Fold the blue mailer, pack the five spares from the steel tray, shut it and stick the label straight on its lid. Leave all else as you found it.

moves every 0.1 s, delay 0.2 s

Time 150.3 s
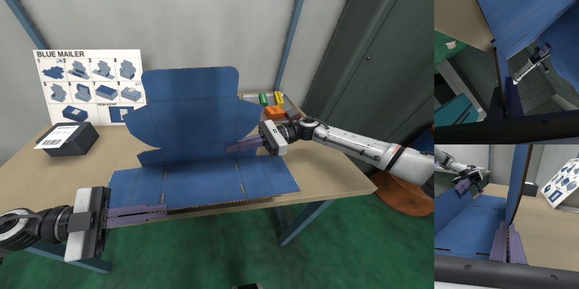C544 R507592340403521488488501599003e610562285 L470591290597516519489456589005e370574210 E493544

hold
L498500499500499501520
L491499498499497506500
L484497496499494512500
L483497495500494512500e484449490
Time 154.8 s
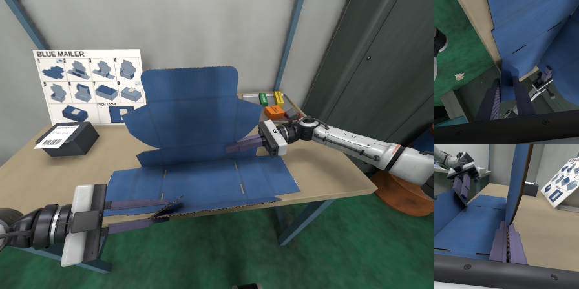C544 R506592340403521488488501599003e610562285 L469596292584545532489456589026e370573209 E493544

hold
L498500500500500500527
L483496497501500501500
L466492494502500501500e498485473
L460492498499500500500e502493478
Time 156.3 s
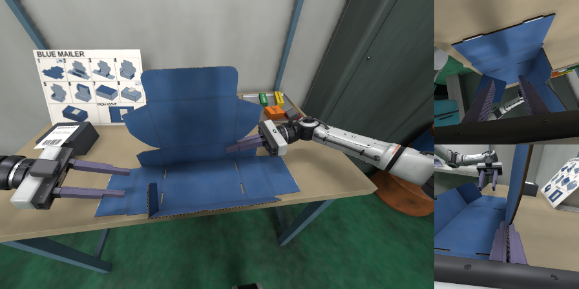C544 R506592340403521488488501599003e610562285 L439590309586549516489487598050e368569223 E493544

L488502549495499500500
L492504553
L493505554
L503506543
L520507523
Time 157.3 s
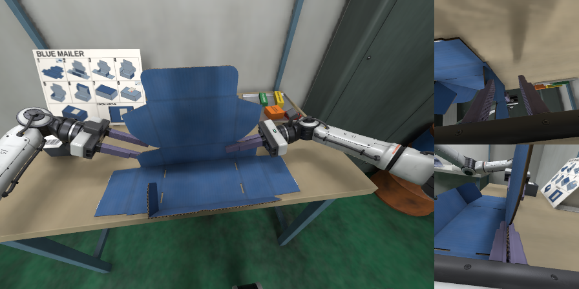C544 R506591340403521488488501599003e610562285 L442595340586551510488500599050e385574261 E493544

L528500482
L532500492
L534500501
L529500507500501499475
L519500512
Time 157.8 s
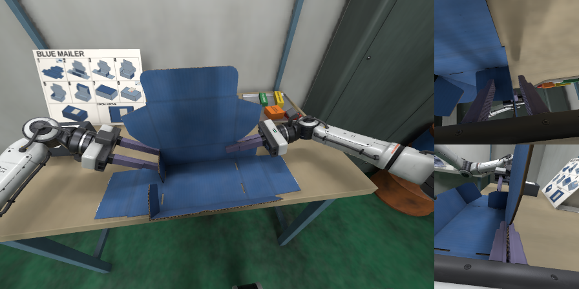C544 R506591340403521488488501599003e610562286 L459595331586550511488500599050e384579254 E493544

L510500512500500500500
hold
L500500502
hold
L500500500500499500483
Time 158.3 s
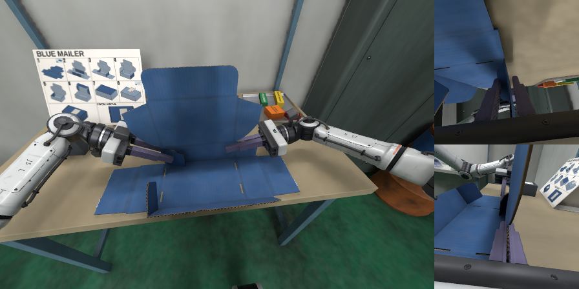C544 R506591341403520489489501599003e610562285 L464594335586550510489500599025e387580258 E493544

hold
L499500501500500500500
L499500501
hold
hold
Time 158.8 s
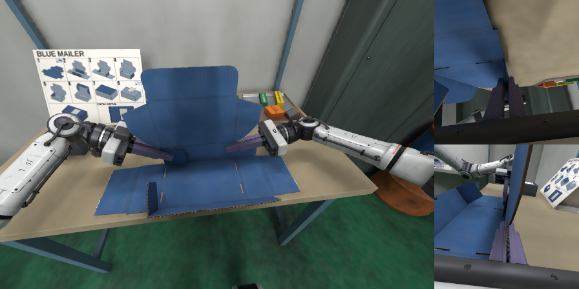C544 R506591341403521489489501599003e610562285 L464595335586550509489500599009e387580258 E493544

hold
L500500501500499500522
hold
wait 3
L500500499
L497499499
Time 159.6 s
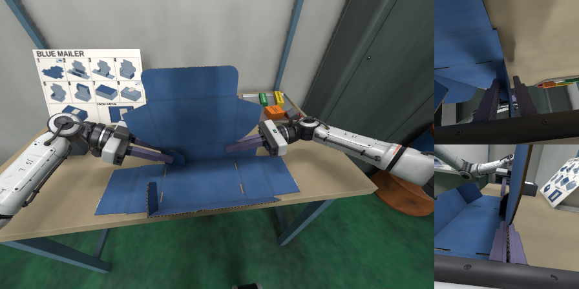C544 R506591340403521489489501599003e610562285 L464594335586550510488500599031e387580259 E493544

L481492495
L463485490500500500469
L455482488
L455484487500500502500
L455486485500501504500
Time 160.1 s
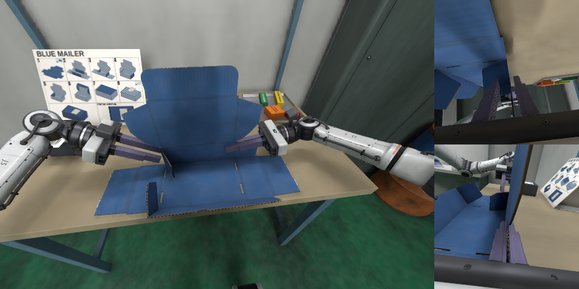C544 R506591340403521489489501599003e610562285 L451589332586550511488500599031e381576254 E493544

L455488484499501506500
L454489484498500507500
L454490483499500507500
R501497500500499501500 L456494483499501507500
R502495500500499503500 L459500484499501506500
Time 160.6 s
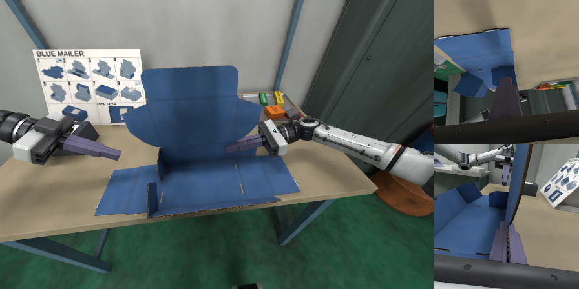C544 R506591340403521489489501599003e610562285 L428583324581558510488500599000e374568247 E493544

R502493501500500504500 L467515486499500504500
R502493500500500504500 L478532488
R502494500500500504500 L493542494
R502495501500500504500 L506542499
R501496501500500503500 L514526501
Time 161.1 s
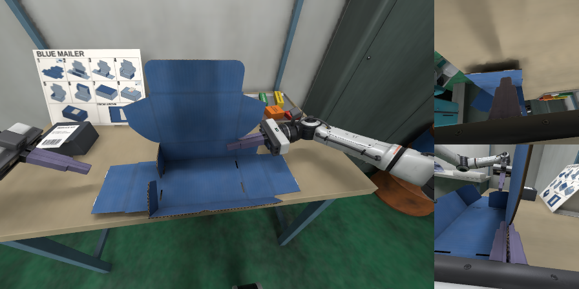C544 R508588340402515488488501599003e611563285 L410593317576564509488500599000e369565238 E493544

R500498500500500502500 L517508501
L517501502
L517498502
R499503500500500500500 L518487502
R498505499501500498500 L520476503
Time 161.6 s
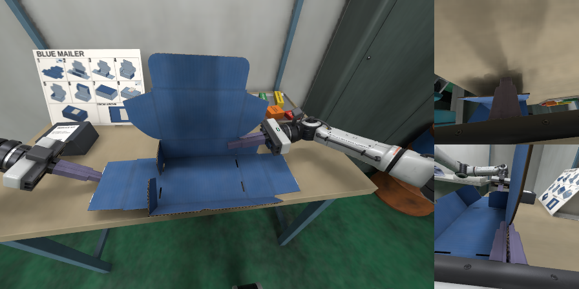C544 R508587341402513488488501599003e610563285 L419600317576564509488500599000e370568237 E493544

R497506499501500497500 L523475503
R497506499501500497500 L526478503
R497506500501500497500 L530483500
R497505500501501497500 L533489497
R498504500 L533495494
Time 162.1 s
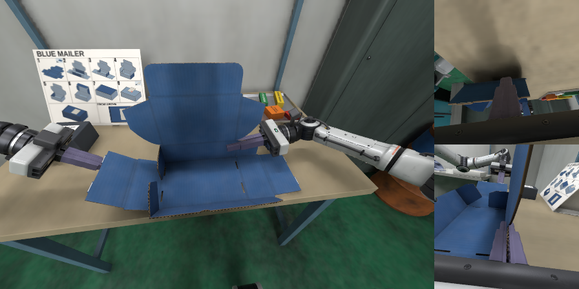C544 R507590340403518487487501599003e610563285 L432588318576565509488500599000e371567241 E493544

R500503500 L532499490
L530504486502498500500
L528506484504495500500e496504479
L524508481507492501500
L522514479507491501500
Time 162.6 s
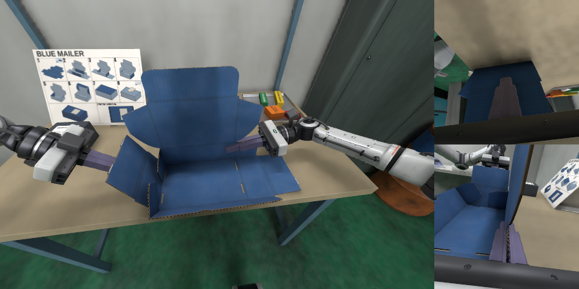C544 R507592340403520487487501599003e610562286 L449587313575564515484496599000e370569237 E493544

L516516482503495501500
hold
R500500501500501500500
hold
hold
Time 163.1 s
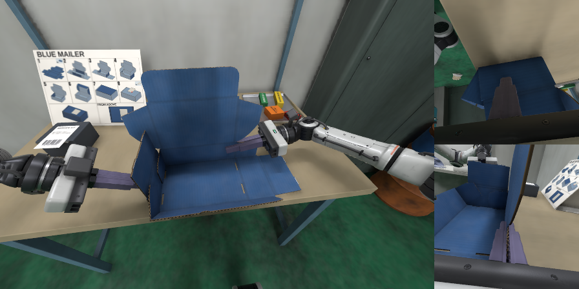C544 R507592340403520487487501599003e610563285 L455591307573563526475489596000e367566227 E493544

R499500501 L501502492501504501540
L503503484503507501540
L503504481503508500540
L503504481503508501540
L504504481502508501540
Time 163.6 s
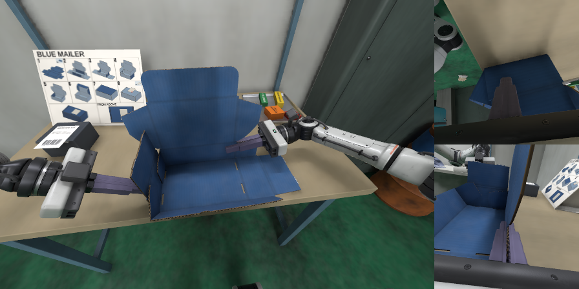C544 R507592340403520487487501599003e610563286 L456592302574563522483486597011e366565224 E493544

L504503484502506501540
L506503491503497500540
L509502499503487499540
L510501502503482499536
L510500503502482499500
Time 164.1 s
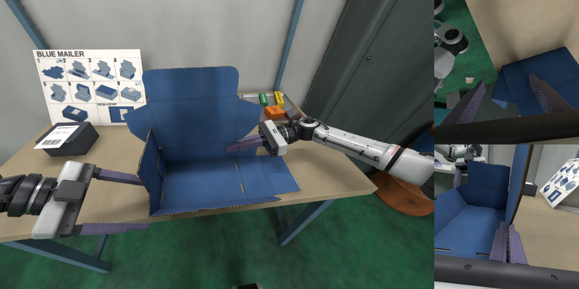C544 R507592341403520490490501599003e610563285 L459594295573563527482481596111e364557217 E493544

L507498506500488498500
L503497511498494498500
L500497515497497499500
L499496516496499500500
L498495517496500501500
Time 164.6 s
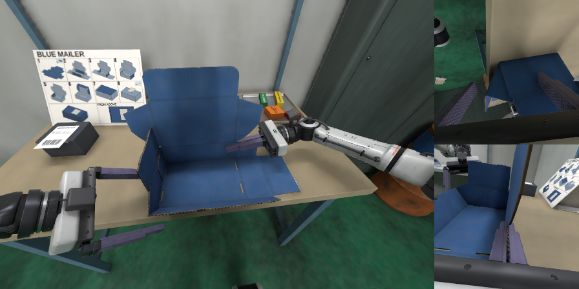C544 R507592341403520490490501599003e610563285 L461593299567562541461482590127e364558217 E493544

L498494517498500502500
L498493516501499504500
L498493515504498507500
L499492509509500508500
L502492502513502508496
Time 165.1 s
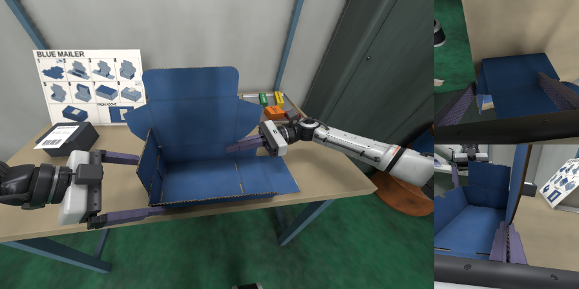C544 R507592341403520489489501599003e610563285 L460590308562566542461480590128e368567229 E493544

L504492500512505509500
L506495500507507511493
L508497501502509514500
L510500501497510515492
L510502500494509516500
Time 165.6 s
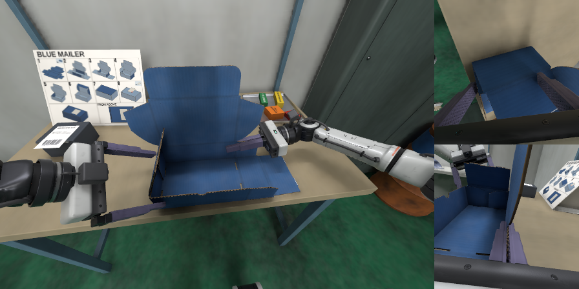C544 R507591341402518489489501599003e610563285 L461587309554569548471461588123e369568232 E493544

L509504500493507516495
L507505499493506517500
L507506499492505517500
L508507498490505516500e526480543
L507507498490504515500e521472536
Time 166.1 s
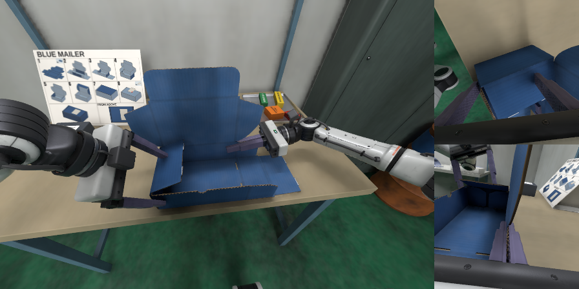C544 R507592341403520489489501599003e610563285 L465588309531589533494467594114e384567265 E493544

L503505499494503510500e512481520
L501503499
hold
hold
L501501494492502503512e505490508
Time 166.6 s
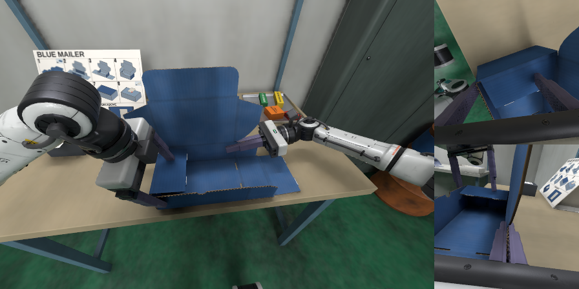C544 R507592341403520489489501599003e610563285 L466589308517595525502474597114e390558274 E493544

L500500488486503507500e510479515
L497500489487508508500e508477512
L494500493491512507500e504479507
L491501495494515506500e498478502
L490501496495517505490e496477499
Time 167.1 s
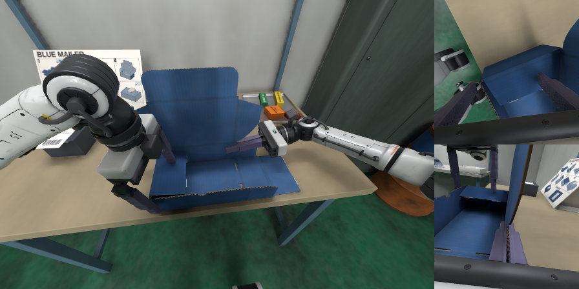C544 R506592340403520488488501599003e610563285 L465588305509599510512489599126e392551279 E493544

L490501497495518505500e497478499
L490501498496518505481e497481500
L492502500497518503500e498486498
L494502503497518501478e496490497
L495503504498518500500e498495498
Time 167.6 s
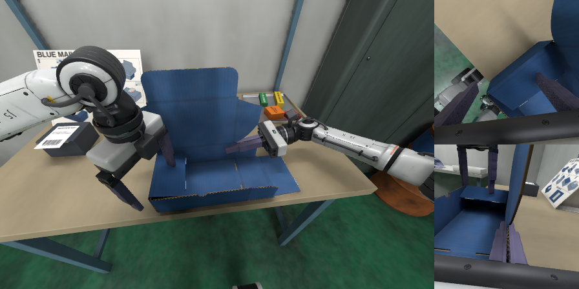C544 R506592340403520487487502599003e610562286 L461587305501600504543496590110e391539279 E493544

L495503505499518500487e498499498
L495503505499518501500
L495503505499518501487
L498504505499519500500
L499505504499518500486
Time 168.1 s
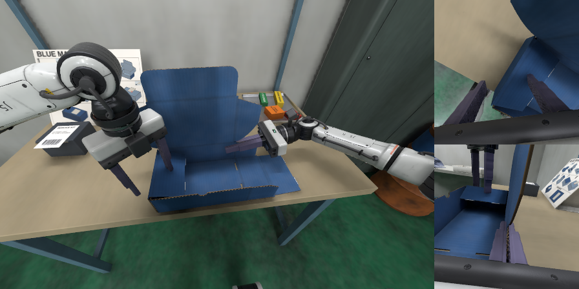C544 R506592340403520487487502599003e610562286 L458587309502600503573496568073e390536278 E493544

L502505505499518499500
L503505504499518500485
L505505504499519499500
L504506503499519499500
L505506504499518499500
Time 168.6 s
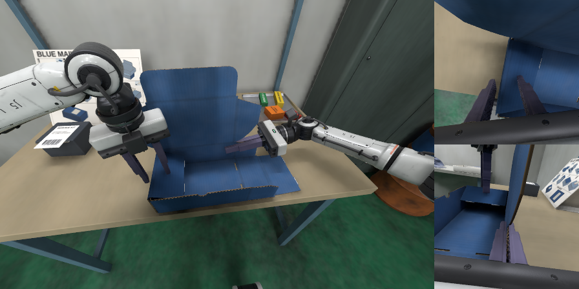C544 R506592340403520487487502599003e610563286 L460588312505600502592495539044e391538278 E493544

L505506504500517499500
L504510502499512501500
L503515501499506504495
L502518500499503505500
L501519500499501504500
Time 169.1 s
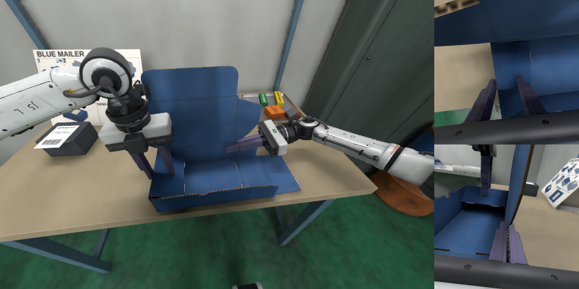C544 R507592340403520488488501599003e610562286 L462592314504600501599496515044e393539281 E493544

L501520499499500502500
L500519499
L499513499
hold
hold
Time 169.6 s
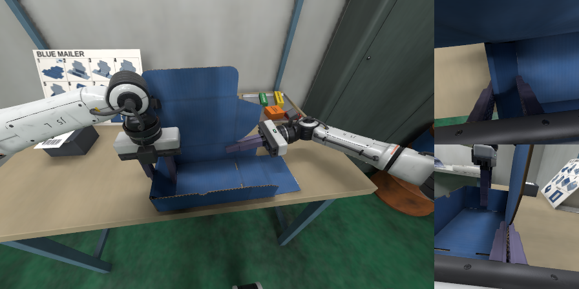C544 R506592340403520488488501599003e610562286 L462599314500600500599500514040e395542282 E493544

hold
L498500499499500501490
L496500499499500501490
L495500499500500500490
L494499499
L494499499
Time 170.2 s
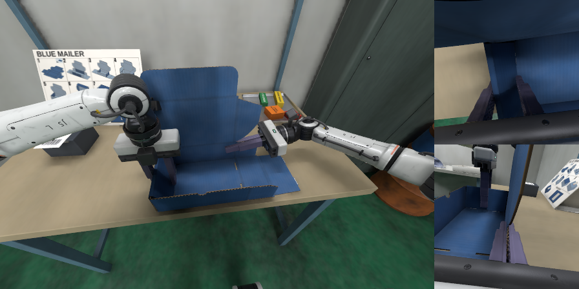C544 R506591340403520488488501599003e610563285 L461600314500600500599500514040e394543281 E493544

L495499499500500500470
L496499499
hold
L498500500499499502500
hold
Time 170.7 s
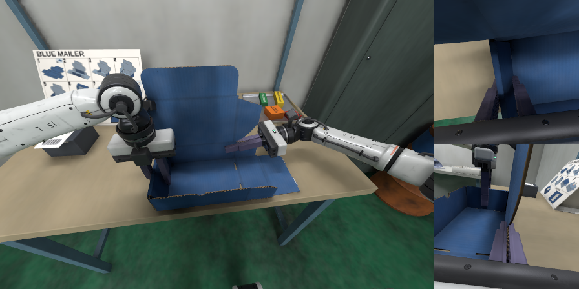C544 R506591340403519488488501599003e610563285 L459599313502600501599498513023e392543279 E493544

hold
hold
hold
hold
hold
